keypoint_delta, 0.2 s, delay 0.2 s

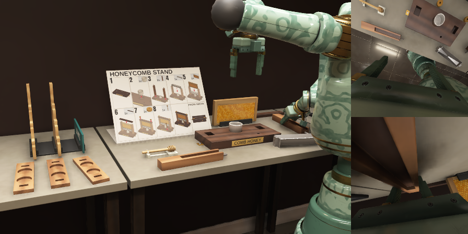R 561 491 1654, -20 71 68, -96 0 -28, 41. L 255 188 1233, -1 100 0, 85 0 53, 110. Base. Camera 509, 1 28 96, 100 -2 0

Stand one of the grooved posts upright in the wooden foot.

R471459498510520473535520491 L500500500 B500500500
